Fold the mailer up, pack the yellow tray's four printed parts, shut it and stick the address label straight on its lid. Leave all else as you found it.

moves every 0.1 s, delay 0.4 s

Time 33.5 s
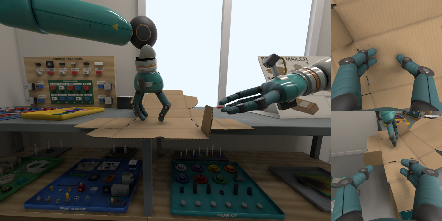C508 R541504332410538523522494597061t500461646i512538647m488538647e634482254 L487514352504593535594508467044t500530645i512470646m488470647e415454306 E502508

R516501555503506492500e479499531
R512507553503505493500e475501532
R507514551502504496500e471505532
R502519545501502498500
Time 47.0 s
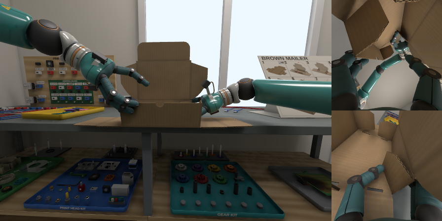C508 R512514362408537510497466594025t500485644i512531648m488523647e599499289 L479495337582553519522439576089t500552646i512442646m488450647e377452277 E502508

Li500514500
L500500499501501499500
L498498485506505499500
L494498471511508498500
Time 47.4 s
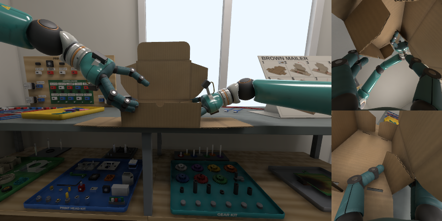C508 R512514362408537511497465594025t500486644i512531648m488523647e599499289 L479495337582553519521439576086t500552646i512449647m488449647e377452277 E502508

L487501465511507498500i500506500
L479504467509505498500i500503500
L471502479505503498500i500499500
L465499491i500492500
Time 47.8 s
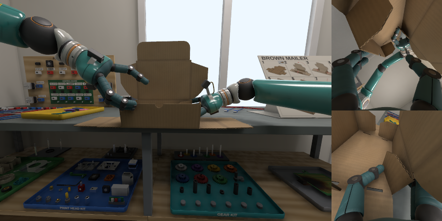C508 R512514362408537510497465594024t500486644i512531648m488523647e599499289 L479494332584551518524435572083t500552646i512456647m488449647e375452275 E502508

L461497498i500490500
L460499499498500499500
L465507498491498493500
L471517497483496487500
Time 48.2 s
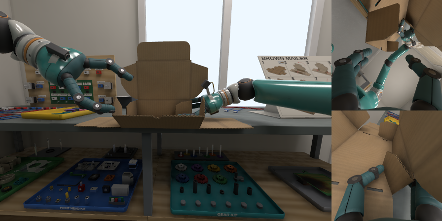C508 R512514362408537511497465594024t500486644i512531648m488523647e599499289 L469494321586547519526427563081t500552646i512459647m488449647e368451260 E502508

L471524497478495483500
L469526497476495482500
L468527496475494481500i500499500
L468527496475494480500
